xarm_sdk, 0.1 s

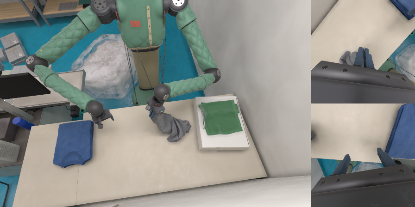R 708 -319 292, 0 0 -100, 34 -94 0, 80. L 744 -7 388, 25 -33 -91, -86 -50 -5, 6. Base. Camera 1139 2 1313, -46 2 -89, 11 99 -3
right.set_servo_cartesian([708.0, -319.4, 291.9, -179.9, 0.0, 19.6])
right.set_gripper_position(616)
left.set_servo_cartesian([743.9, -6.9, 388.1, -176.9, -24.4, -61.1])
left.set_gripper_position(43)
base.move(0.0, 0.0, 0.0)

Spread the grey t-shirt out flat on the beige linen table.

right.set_servo_cartesian([708.0, -319.4, 291.8, -179.9, 0.0, 19.6])
left.set_servo_cartesian([745.3, -12.3, 437.5, -178.1, -29.9, -56.1])
left.set_gripper_position(54)
